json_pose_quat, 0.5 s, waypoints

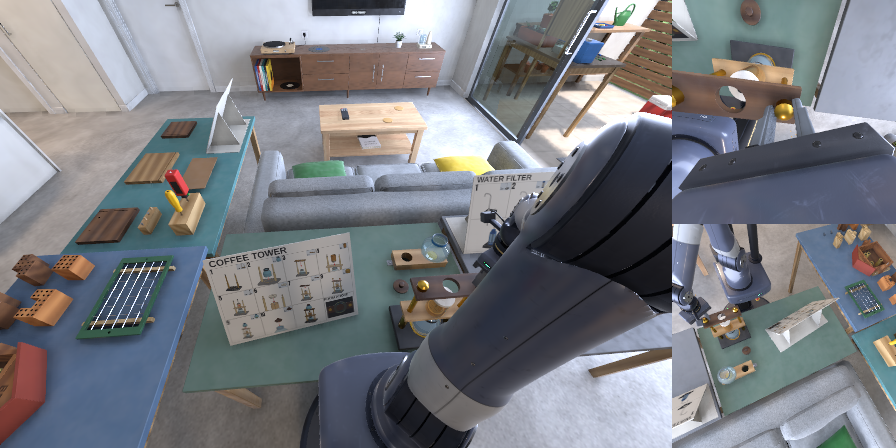R 295 -238 297, 0 0 -100, 42 -91 0, 26. Base. Camera 18 146 845, 66 -5 -75, -8 -100 0
{"arm": {"position": [0.295, -0.238, 0.297], "rotation": [0.001, -0.977, -0.213, 0.001], "gripper": 0.026}, "base": [0.000, 0.000, 0.000]}

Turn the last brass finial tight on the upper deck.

{"arm": {"position": [0.296, -0.238, 0.298], "rotation": [0.001, -0.963, 0.270, 0.002], "gripper": 0.000}}
